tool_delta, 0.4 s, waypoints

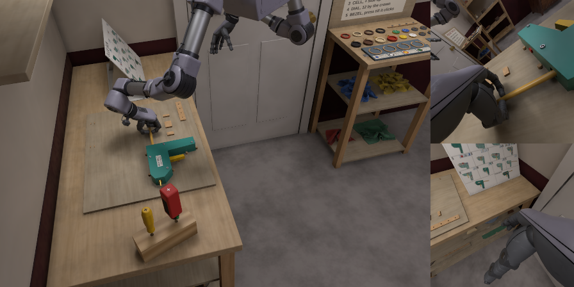R 2 796 1522, 3 82 -57, -76 39 52, 96, tips 15 -12 123, 26 105 124, 5 106 125, -16 106 122, -40 102 103. L -313 964 1118, -1 100 4, -91 1 -41, 0, tips 16 -35 108, 22 -54 109, 5 -44 64, -12 -41 57, -27 -38 52. Base. Camera 1846, -2 68 73, 100 4 0

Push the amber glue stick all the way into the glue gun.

R500500500 L498499497500498502500t501495498i500505497m500499498r500499499l500499499 B500500500
